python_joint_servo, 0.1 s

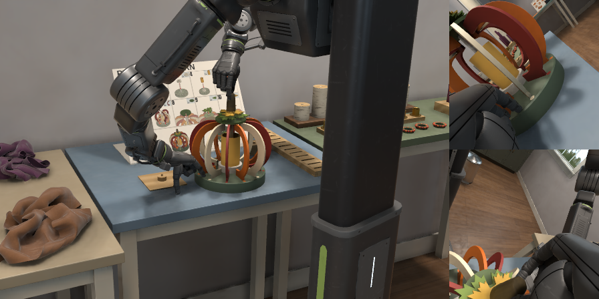R joints 85 32 -114 109 111 -41 -61, 353 -17 1050, -1 0 -100, -50 87 0, 8, tips 8 24 105, 14 52 105, 6 37 60, -8 35 53, -18 33 48. L joints 24 38 -69 71 120 -42 -108, 357 121 824, 0 -28 -96, 2 96 -28, 53, tips 13 4 104, 13 -87 104, 5 -36 62, -8 -33 56, -18 -33 50. Torso joints 929. Base. Camera -823 1020 1472, 71 -61 -35, -65 -76 1
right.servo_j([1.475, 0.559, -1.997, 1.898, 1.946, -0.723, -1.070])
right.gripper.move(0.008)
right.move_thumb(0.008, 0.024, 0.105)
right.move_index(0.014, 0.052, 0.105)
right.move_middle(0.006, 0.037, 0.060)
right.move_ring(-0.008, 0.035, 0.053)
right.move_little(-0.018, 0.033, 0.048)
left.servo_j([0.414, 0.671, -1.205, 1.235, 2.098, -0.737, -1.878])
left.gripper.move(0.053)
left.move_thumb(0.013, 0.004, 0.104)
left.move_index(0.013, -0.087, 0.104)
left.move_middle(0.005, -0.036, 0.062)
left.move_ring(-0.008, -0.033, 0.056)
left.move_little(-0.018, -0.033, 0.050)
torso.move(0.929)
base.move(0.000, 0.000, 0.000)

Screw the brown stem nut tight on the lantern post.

right.servo_j([1.476, 0.562, -1.998, 1.901, 1.945, -0.723, -1.069])
right.gripper.move(0.000)
right.move_thumb(0.014, 0.023, 0.105)
right.move_index(0.012, 0.054, 0.105)
right.move_ring(-0.009, 0.035, 0.053)
right.move_little(-0.018, 0.033, 0.047)
left.servo_j([0.420, 0.662, -1.222, 1.222, 2.076, -0.720, -1.861])
left.gripper.move(0.037)
left.move_thumb(0.013, 0.003, 0.105)
left.move_index(0.013, -0.072, 0.107)
left.move_middle(0.005, -0.037, 0.062)
